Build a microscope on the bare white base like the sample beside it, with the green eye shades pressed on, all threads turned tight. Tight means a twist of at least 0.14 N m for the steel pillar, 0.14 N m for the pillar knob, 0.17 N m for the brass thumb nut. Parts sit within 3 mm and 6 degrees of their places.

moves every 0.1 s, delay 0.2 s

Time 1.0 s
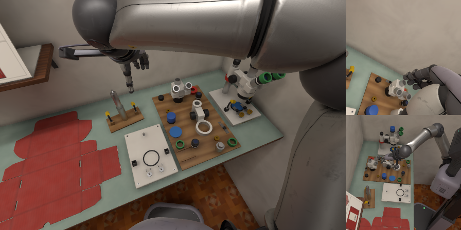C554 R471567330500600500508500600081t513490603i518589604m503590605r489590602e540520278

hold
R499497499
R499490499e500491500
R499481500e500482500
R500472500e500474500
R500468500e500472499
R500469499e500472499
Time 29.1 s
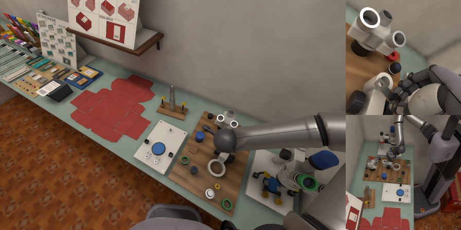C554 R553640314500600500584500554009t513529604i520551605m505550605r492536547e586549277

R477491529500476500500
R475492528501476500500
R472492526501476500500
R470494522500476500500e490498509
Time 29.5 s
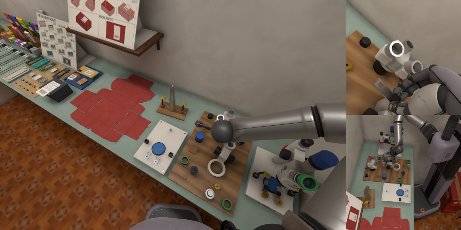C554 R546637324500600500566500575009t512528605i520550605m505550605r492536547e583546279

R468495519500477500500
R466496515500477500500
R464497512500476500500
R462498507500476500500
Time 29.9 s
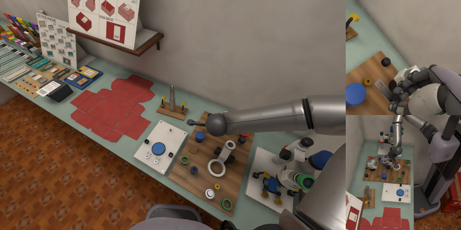C554 R536636331500600500543500590009t512528605i520550605m505550605r492536547e579546282

R462499503500476500500
R462500499501476501500
R462502496501476501500
R462503493500477500500e489503509
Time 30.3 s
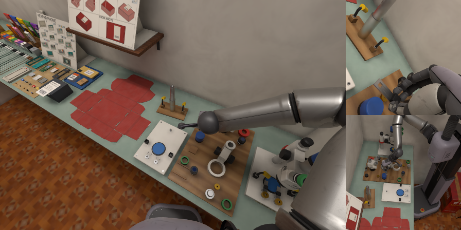C554 R523636333500600500516500599009t512528605i520550605m505550605r492536547e574545285

R463504490500477500500
R463504488500477500500
R464505486500476500500
R465507484500476500500
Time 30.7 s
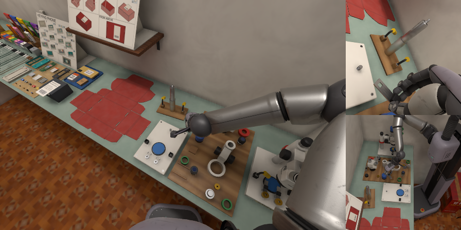C554 R511637330500600500488500599009t512528605i520550605m505550605r492536547e570545288

R466508483500476500500
R468509482500476501500
R469510481500476501500
R470512480500476500500
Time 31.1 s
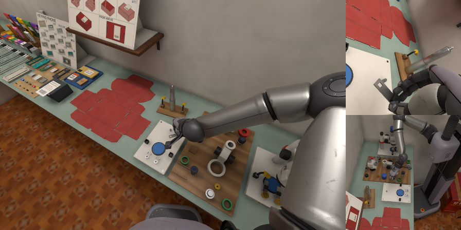C554 R499639324500600500461500592009t512528605i520550605m505550605r492536547e565546292

R471513479500476500500e488511510
R472515479500476500500e488513510
R473518479500477500500e488516511
R476521481500477500500
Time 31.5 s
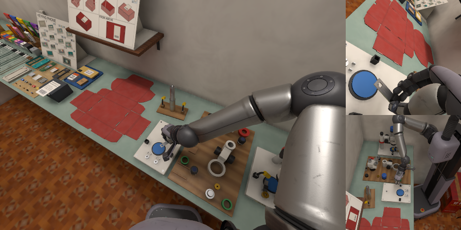C554 R490644317500600500436500577009t512528605i520550605m505550605r492536547e561550295

R479524483500477500500
R485525486500479500500
R490523491500483500500
R495517495500488500500
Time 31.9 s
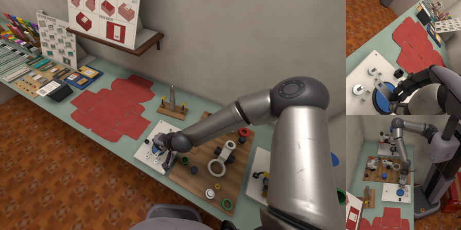C554 R482652312500600500418500557009t512528605i520550605m505550605r492536547e556556298

hold
hold
hold
hold
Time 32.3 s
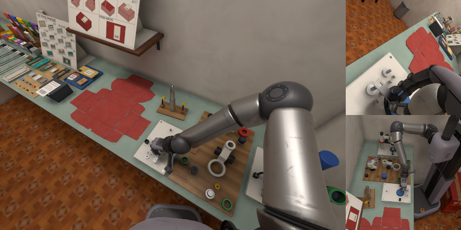C554 R481656310500600500413500548009t512528605i520550605m505550605r492536547e554559300

hold
R500503500
R500506500
R500509500t501514495m500494498
R500510500
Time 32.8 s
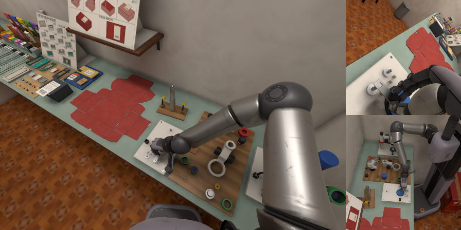C554 R481657310500600500413500548009t512528605i520550605m505550605r492536547e554560300

R500511500
R500511499
Rm500492496
R500504499
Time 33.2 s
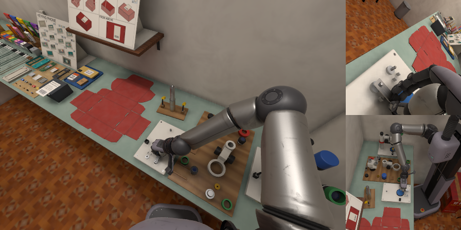C554 R482661310500600500413500549009t512529604i520550605m505551606r492536547e554563300

hold
hold
hold
Rt501507498i500497499m500496499
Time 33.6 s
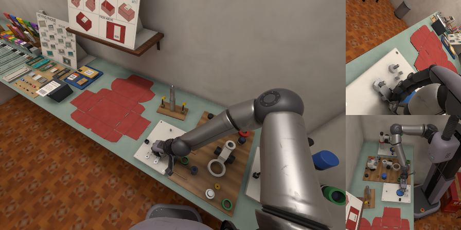C554 R482662310500600500413500549009t512529604i520550605m506550605r492536547e555565301

R499499500t499500500i500499500m500499500
Rt500499500i500502500m500502500
Rt500498500i500503500m500503500
Rt500497500i500504500m500504500
Rt500495500i500505500m500505500r500499502
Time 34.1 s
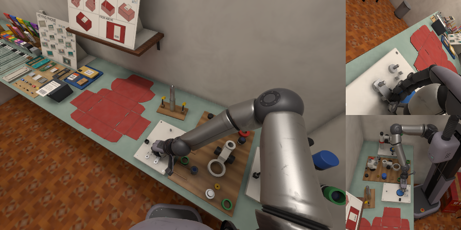C554 R482662310500600500413500549012t512527605i520552605m506551606r492536547e554564301

Rt500496500i500503500r500499504
Rr500499504
Rr500499505
Rr500499504
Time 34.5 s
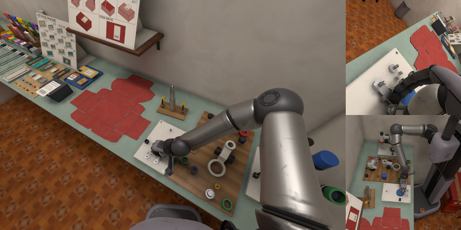C554 R481662310500600500413500549021t512522605i520556605m506557606r492535550e554564301

Rr500499504
R500499499
R500493499t500497500i500503500m499502500
R500484500
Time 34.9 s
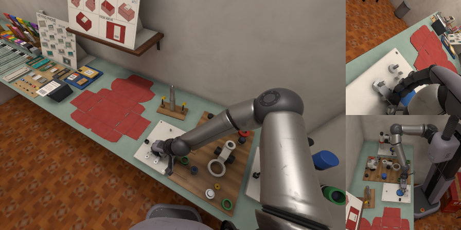C554 R481662311500600500413500549022t512522605i520556605m506557606r492534555e554564301

R499469501
R499453503e500454488
R499440507e496440481
R499434513e489431473
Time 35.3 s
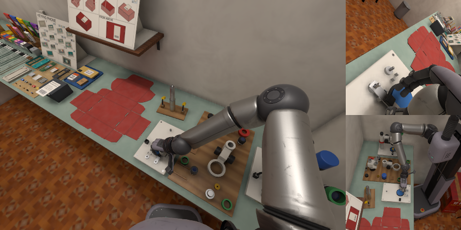C554 R482655311500600500413500549027t512519605i520559605m505559606r492534555e554555299

R500434520e477427466
R500436528500501500500e467431460
R501441536e458441459
R502445544e454456464
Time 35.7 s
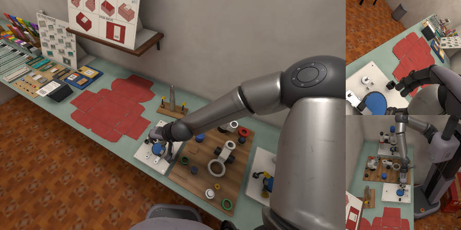C554 R482634316500600500413500548027t512519605i520559605m505559606r492534555e548532288

R506453551e457473475
R510460557e465490489
R515470561e475504503
R519480563500501500500e484516515
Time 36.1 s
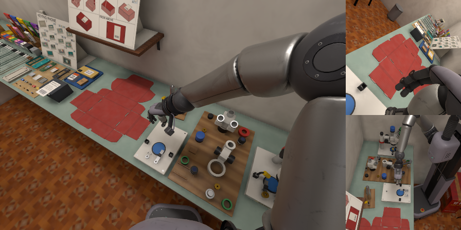C554 R483616331500600500413500549027t512519605i520559605m505559606r492534555e534520279

R526490563e494525524
R532499561e502532530
R538507556
R544515550
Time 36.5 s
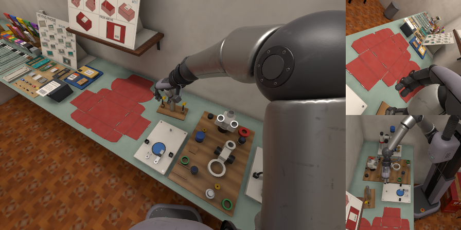C554 R488609350500600500413500550027t512519605i520559605m505559606r492534555e530524283

R550521542
R555526534
R558529525
R559532517
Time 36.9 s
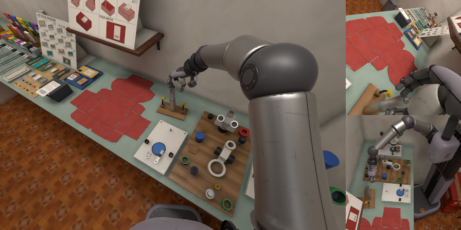C554 R505615370500600500413500550027t512519605i520559605m505559606r492534555e537541295

R560533509500501500500
R561534502
R561534495
R560534490
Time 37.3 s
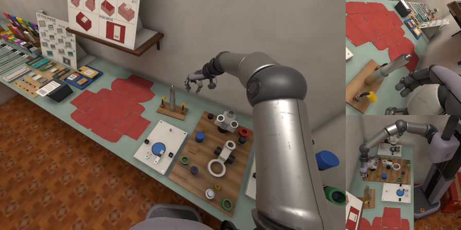C554 R525626376500600500414500550027t512519605i520559605m505559606r492534555e548553299

R559534485e529521497
R558534482501501499500
R556535478
R554536475500501500500
